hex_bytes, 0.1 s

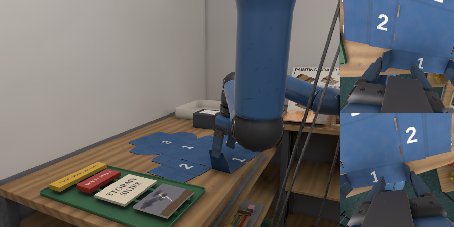R 296 322 1051, -18 98 9, 66 5 75, 71. L 167 322 902, -12 98 18, 66 -6 75, 81. Base. Camera 394, -1 21 98, 100 3 0

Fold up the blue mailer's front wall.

8017C781F87978780778680782981E7987957ED795800800800
